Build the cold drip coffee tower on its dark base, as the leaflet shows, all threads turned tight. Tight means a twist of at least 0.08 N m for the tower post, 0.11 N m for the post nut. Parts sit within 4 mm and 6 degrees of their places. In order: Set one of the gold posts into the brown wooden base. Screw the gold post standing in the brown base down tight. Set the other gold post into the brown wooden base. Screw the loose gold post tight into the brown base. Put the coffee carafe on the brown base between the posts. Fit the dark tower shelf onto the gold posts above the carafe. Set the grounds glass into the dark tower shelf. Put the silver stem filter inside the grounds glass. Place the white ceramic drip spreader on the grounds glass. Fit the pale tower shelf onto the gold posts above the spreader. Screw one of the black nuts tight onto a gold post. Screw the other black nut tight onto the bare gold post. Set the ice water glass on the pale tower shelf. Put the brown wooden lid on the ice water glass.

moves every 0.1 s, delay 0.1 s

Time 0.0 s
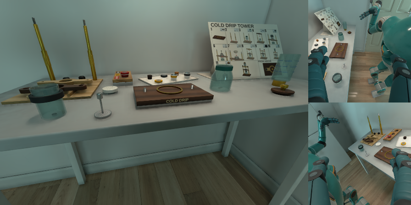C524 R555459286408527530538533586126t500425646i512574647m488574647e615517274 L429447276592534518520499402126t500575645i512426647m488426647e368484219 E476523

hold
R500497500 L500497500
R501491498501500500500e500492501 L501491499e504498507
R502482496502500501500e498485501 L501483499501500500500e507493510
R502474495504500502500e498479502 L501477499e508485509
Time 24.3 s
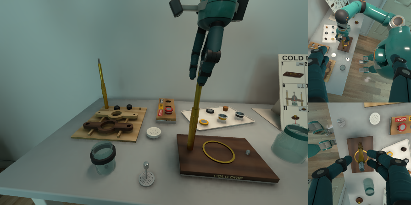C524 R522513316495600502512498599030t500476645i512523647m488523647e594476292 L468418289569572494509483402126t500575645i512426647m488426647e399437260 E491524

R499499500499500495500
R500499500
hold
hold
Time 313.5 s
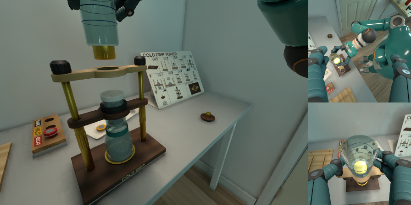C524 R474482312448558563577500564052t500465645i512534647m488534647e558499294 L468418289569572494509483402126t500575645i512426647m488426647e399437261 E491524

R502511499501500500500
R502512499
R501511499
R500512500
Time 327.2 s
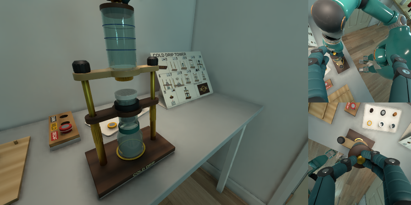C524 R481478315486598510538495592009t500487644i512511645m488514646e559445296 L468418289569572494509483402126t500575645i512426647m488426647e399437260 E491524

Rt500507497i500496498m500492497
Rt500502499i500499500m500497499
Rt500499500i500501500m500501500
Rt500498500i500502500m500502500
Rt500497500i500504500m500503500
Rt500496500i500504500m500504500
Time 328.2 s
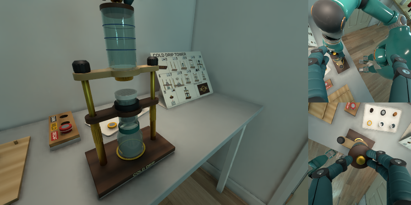C524 R481478315486598510538495593032t500476645i512523647m488524646e559445296 L468418289569572494509483402126t500575645i512426647m488426647e399437260 E491524

hold
Rt500499500i500501500
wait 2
R502490499
R503479498
R505472496
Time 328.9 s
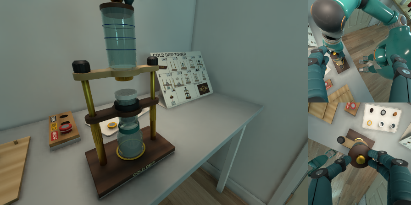C524 R481477315486598510538496593034t500474645i512525646m488525646e559444296 L468418289569572494509483402126t500575645i512426647m488426647e399437260 E491524

R507472493501501501500t500495500i500505500m500504500e508479493
R512480486503505505500t500487500i500513500m500513500e523483494
R518490480505508508500
R521497477507510510500
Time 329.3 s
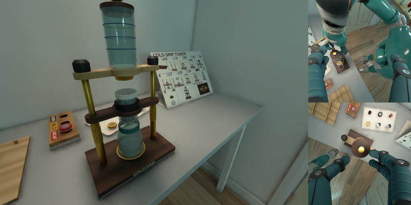C524 R484466312483598513541495591044t500469646i512530647m488529646e564437294 L468418289569572494509483402126t500575645i512426647m488426647e399437261 E491524

R521499475507511511500i500504500
R521501475506511512500
R521502475506511512500
R522502475506511511500
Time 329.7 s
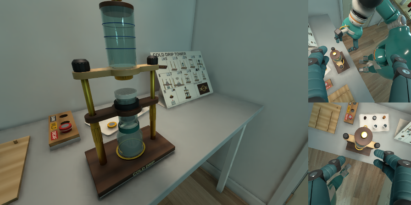C524 R495465300469591528558494582060t500461645i512538647m488538646e586438290 L468418289569572494509483402126t500575645i512426647m488426647e399437261 E491524

R522501475507511511500
R520502475506510510500
R518502477506510510500
R514501482504508508500
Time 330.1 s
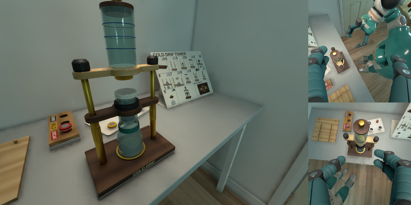C524 R504466290460581543571497571060t500461645i512538647m488538646e599437283 L468418289569572494509483402126t500575645i512426647m488426647e399437261 E491524

R510500488503505505500
R505500494
R501500499500501501500
hold
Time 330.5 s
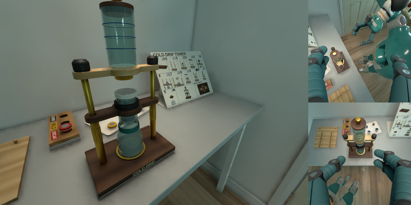C524 R508466285458576549575500566060t500461645i512538647m488538646e602436281 L468418289569572494509483402126t500575645i512426647m488426647e399437261 E491524

hold
hold
hold
hold
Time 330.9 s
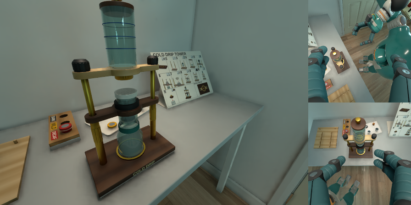C524 R508466286458576549576500566060t500461645i512538647m488538646e602436281 L468418289569572494509483402126t500575645i512426647m488426647e399437261 E491524

hold
hold
hold
hold
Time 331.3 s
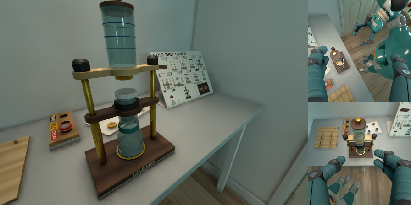C524 R508466286458576549576500566060t500461645i512538647m488538646e602436281 L468418289569572494509483402126t500575645i512426647m488426647e399437261 E491524

done
